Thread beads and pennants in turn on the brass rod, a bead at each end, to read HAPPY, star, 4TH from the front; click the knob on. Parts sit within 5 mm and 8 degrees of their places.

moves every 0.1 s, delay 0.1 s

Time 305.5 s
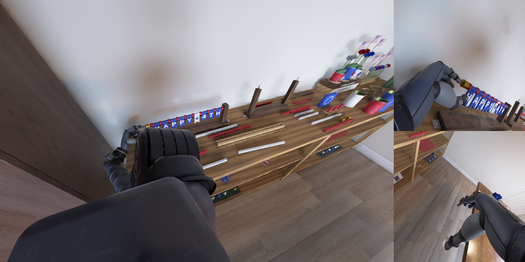C546 R624578220500600500594500534096t515488623i521606624m504606625r487607622l472604602e595568141 L425631376587499550544550425019t515477624i515430626m506457574r490460566l478461559e448628282 E570546

hold
L501500501
L504500502
L506500502
L509500503
L512500504
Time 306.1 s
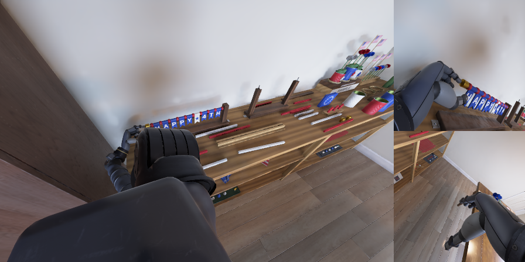C546 R624578220500600500594500534096t515488623i521606624m504606625r487607622l472604602e595568141 L426631376586499550544550425019t515477624i515429625m506457574r490460566l478461559e449629282 E570546

L514500505
L517501507i501501500
R503502500 L518501507
L519501507i501501500
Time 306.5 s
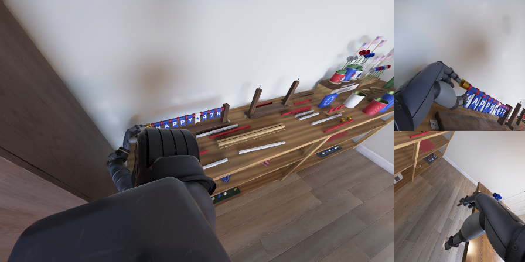C546 R624578220500600500594500534096t515488623i521606624m504606625r487607622l472604602e596568141 L428631377585498552546549426020t515477624i514429625m506457574r490460566l478461559e452630282 E570546

hold
R505502502 L518500508i501503501
hold
L518500508499505502500
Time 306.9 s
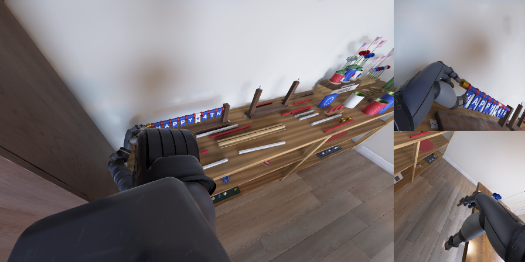C546 R624578220500600500594500534096t515488623i521606624m504606625r487607622l472604602e596568141 L428631377585497553547549427020t515477624i514428624m506457574r490460566l478461559e453630282 E570546

Li501504501
Li502504501
R506503503 L518500508
L515500507i502504501
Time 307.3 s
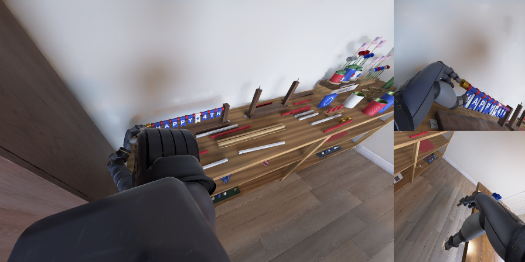C546 R624578220500600500594500534096t515488623i521606624m504606625r487607622l472604602e596568141 L428631377585497553547549426020t515477624i515429625m506457574r490460566l478461559e453630282 E570546

L511500505
L506499504i501504500
R504502503 L502498504499504504500i501504500
R502501502 L499496505498505506500
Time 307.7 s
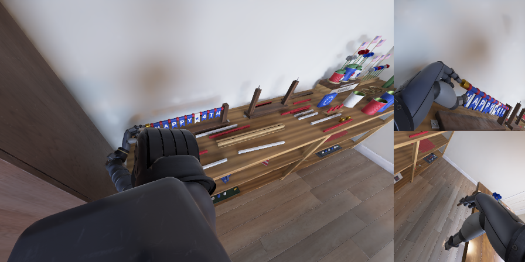C546 R624578220500600500594500534096t515488623i521606624m504606625r487607622l472604602e595568141 L425631377586499551544549425018t515477624i516431626m506457574r490460566l478461559e449628282 E570546

L498495508497506507500
R501500501 L499494510497506507500
L503494511497505507500i499496500
L505495511498504506500i499496500
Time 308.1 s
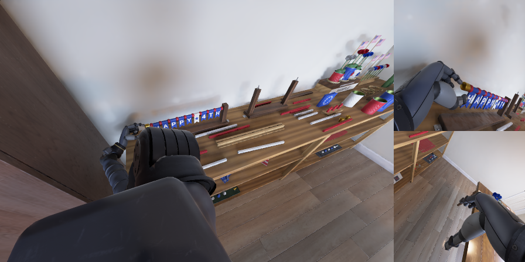C546 R624578220500600500594500534096t515488623i521606624m504606625r487607622l472604602e595568141 L425629380589510544534550420017t515477624i516433626m506457574r490460566l478461559e442625285 E570546

L507496508i499496500
L507498505499501501500i499497500
L506500502
L503500501
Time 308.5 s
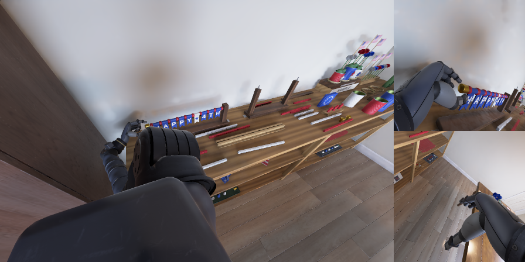C546 R624578220500600500594500534096t515488623i521606624m504606625r487607622l472604602e595568141 L427628383590514541530550419019t515477624i515430626m506457574r490460566l478461559e442625286 E570546

R500500499
L501500501
hold
Lt500496500i500505500
hold
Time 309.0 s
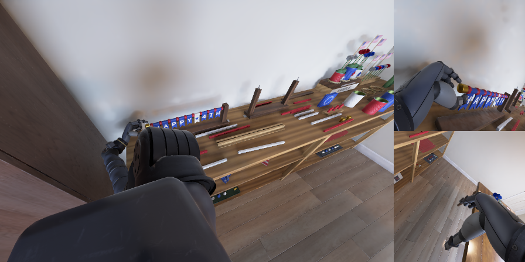C546 R624578220500600500594500534096t515488623i521606624m504606625r487607622l472604602e595568141 L428628383590513542530550419019t515477624i515430625m506457574r490460566l478461559e442625286 E570546

Lt500496500i500506500
Lt500496500i500506500
Li500506500
Lt500497500i500501499
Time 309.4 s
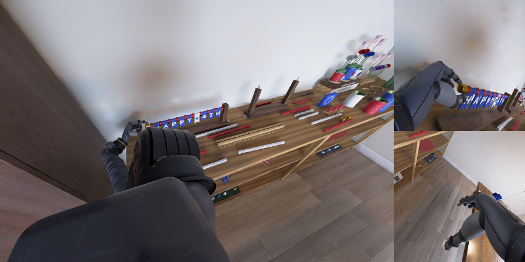C546 R624578220500600500594500534096t515488623i521606624m504606625r487607622l472604602e595568141 L428628383590513542530550419011t515472624i515436626m506457574r490460566l478461559e442625286 E570546

Li501505498
Lt500494498i501508497m500500497r500500497l501500498
hold
Li501508498m500500497r500500497l501500497
Lm500500497r500500497
Lm500500497r500500497l500500498
Lt501494499m500500497r500500497l500500498
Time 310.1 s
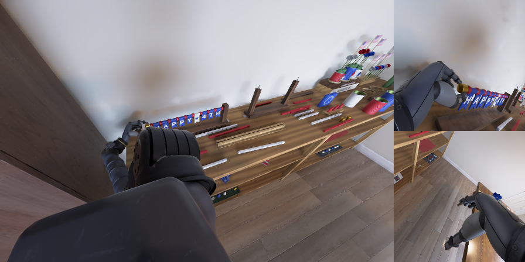C546 R624578220500600500594500534096t515488623i521606624m504606625r487607622l472604602e595568141 L428628383590513542530550419010t515471624i515437625m507456570r490460563l479461556e442625286 E570546

L499500499
L498500499m500500497r500499498l500499498
L498499499
L497499498
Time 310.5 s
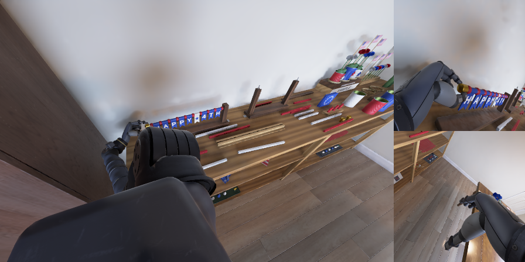C546 R624578220500600500594500534096t515488623i521606624m504606625r487607622l472604602e595568141 L428629383590513542530550419010t515471624i515437625m507456567r490460560l479460554e442625286 E570546

Lm500499498r500499499l500499499
hold
hold
L497500499t500497499i500504499
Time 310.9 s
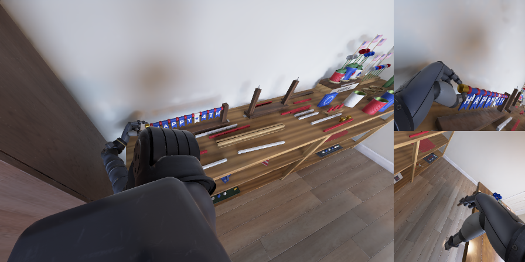C546 R624578220500600500594500534096t515488623i521606624m504606625r487607622l472604602e595568141 L427628383590514542530550419011t515471624i515437625m507455564r490459558l478459553e442625286 E570546

L497500498t500501500i500501500m500501501
Lt500502500i500498500
L498499498t500503500i500497500
L496498497t500504500i500496500
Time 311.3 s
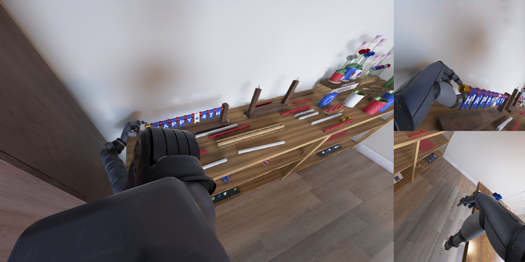C546 R624578220500600500594500534096t515488623i521606624m504606625r487607622l472604602e595568141 L427628382590513542530550419012t515473624i515435625m507456565r490459558l478459552e441624286 E570546

L494497493t500508500i500492500m500500502r500500502l500501502
L495493487t500515500i500484500r500502503l500501504
L498487481t500522500i500478500m499500506r500502503
L500480473t500526500i500474500m499500506r500502503l500500503
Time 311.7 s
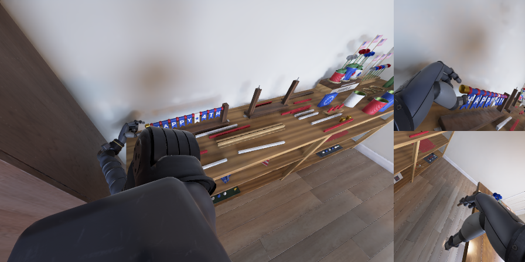C546 R624578220500600500594500534096t515488623i521606624m504606625r487607622l472604602e595568141 L425627379590514542530550419024t515481624i515427626m507456567r490460560l478460554e441624283 E570546

R500500499 L501475466t500525499i500475498m500500506r500500502
L505471461r500500502l500500502e513503470
L508469460m500500502r500500502e523508478
L509472464r500499503l501501502e525510487
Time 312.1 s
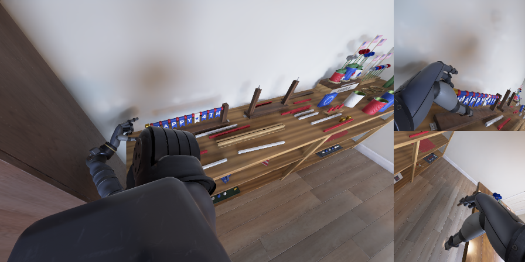C546 R624578220500600500594500534096t515488623i521606624m504606625r487607622l472604602e595568141 L426615363590514542530550419071t515511623i515395624m507456573r490461563l478460558e447626268 E570546

L508476470e521509493
L506481476e517507498
L504486482e512505502
L502493491e506503502
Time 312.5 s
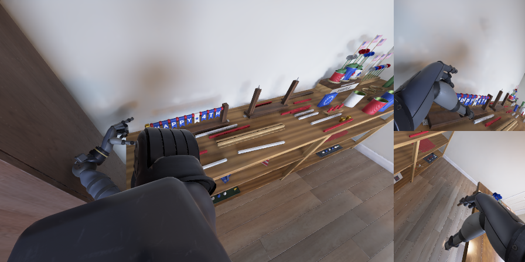C546 R624578220500600500594500534096t515488623i521606624m504606625r487607622l472604602e594568141 L429605350590514542531550419072t515512623i515394624m506456574r490460566l479461559e455629266 E570546

hold
L500500500
hold
hold
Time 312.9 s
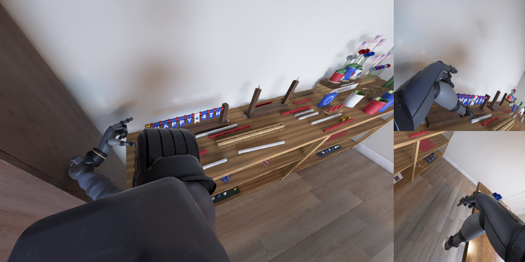C546 R624578220500600500594500534096t515488623i521606624m504606625r487607622l472604602e595568141 L429603348590514542530550419072t515512623i515394624m506456574r490460566l479461559e456629266 E570546

hold
hold
hold
hold
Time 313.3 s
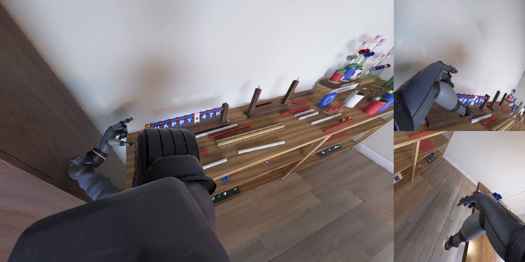C546 R624578220500600500594500534096t515488623i521606624m504606625r487607622l472604602e595568141 L429603348590513542530550419072t515512623i515394624m506456574r490460566l479461559e456629266 E570546

hold
hold
hold
hold
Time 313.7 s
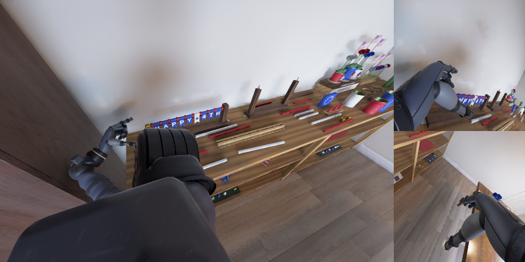C546 R624578220500600500594500534096t515488623i521606624m504606625r487607622l472604602e595568141 L429603348590513542530550419072t515512623i515394624m506456574r490460566l479461559e456629266 E570546

done
